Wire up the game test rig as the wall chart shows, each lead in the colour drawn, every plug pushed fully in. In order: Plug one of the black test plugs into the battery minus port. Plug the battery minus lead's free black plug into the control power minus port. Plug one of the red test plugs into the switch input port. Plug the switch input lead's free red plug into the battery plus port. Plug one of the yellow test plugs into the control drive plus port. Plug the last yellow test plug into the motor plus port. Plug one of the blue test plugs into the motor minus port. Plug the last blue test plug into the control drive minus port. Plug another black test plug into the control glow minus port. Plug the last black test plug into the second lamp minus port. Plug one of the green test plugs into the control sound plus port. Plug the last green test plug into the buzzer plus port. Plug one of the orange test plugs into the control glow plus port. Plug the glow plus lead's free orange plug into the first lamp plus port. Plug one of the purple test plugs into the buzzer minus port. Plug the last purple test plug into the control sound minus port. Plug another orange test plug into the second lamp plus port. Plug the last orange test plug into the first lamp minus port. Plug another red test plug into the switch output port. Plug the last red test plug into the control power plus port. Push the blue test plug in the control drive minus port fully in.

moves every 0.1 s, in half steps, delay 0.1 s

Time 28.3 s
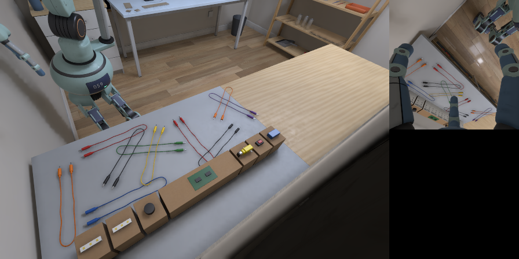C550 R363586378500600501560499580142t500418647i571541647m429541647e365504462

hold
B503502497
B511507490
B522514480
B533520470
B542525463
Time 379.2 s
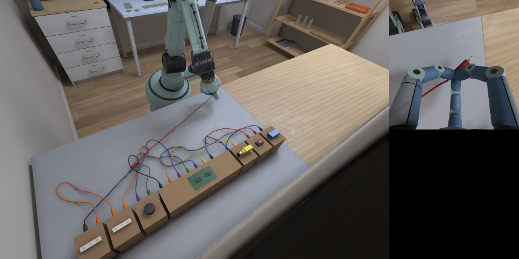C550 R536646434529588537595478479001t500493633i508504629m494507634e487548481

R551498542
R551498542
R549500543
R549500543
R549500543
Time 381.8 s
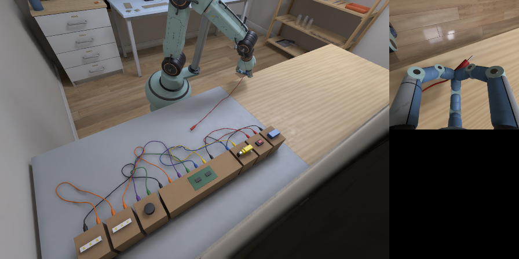C550 R584646482529588537595477480001t500493633i508504629m494507634e491550474

R468482415499532510500
R462488395499546514500t500507495m508492492
R459492385499558519500t500508495i496498498m509491492
R459496385497564520500t500508494i496498497m510490491
R459500385497568515500
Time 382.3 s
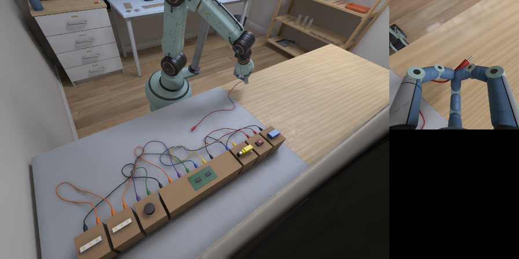C550 R575642456530592525582488445001t500493633i508504629m494507634e485548477

R461500384496572514500
R461502384497574511500
R460504383496576509500
R461504384496576505500
R464504383496578500500
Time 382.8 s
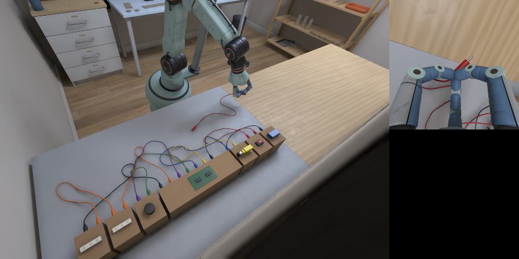C550 R565642427530595505537493407001t500493633i508504629m494507634e486548477

R463506381496576497500
R464506383497572495500
R464508383497570490500
R470510384496564489500
R475510393494554490500
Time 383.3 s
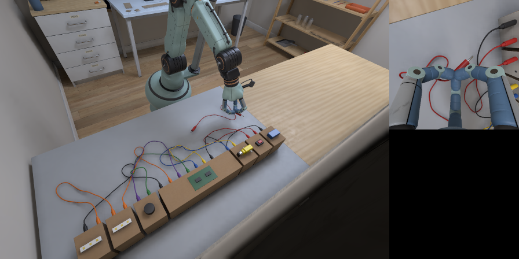C550 R554644392530594482464493407001t500493633i508504629m494507634e493551469

R480510406495542491500
R491510430496528493500
R500510450498514497500
R502504474497506499500t500507495i497498498m509491492
Rt500506496i498499499m507492493
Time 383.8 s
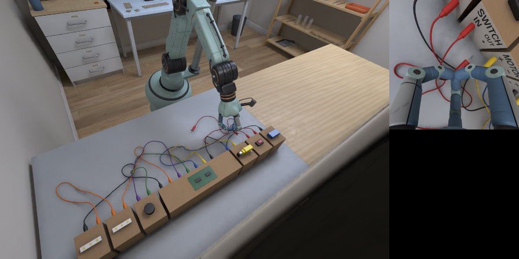C550 R551646373529592472440494420001t500493633i508504629m494507634e496554461

hold
hold
hold
hold
R503500501
hold
